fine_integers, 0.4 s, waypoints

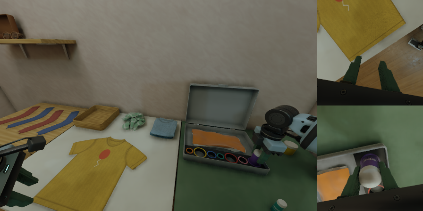R 512 -481 844, 1 0 -100, -94 33 -1, 37. L 424 296 947, 21 -1 -98, -92 -34 -19, 37. Base. Head -7 28. Camera 225 -11 1275, 88 -11 -47, -12 -99 0
51224,-48091,84416,-18154,25611,-110,3653,42381,29587,94668,-24635,17396,-2668,3712,0,0,0,-1245,4844

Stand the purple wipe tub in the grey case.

51229,-48105,83314,-18153,25605,-110,0,42380,29573,94643,-24634,17398,-2669,3712,2,-4,-2,-1245,4844
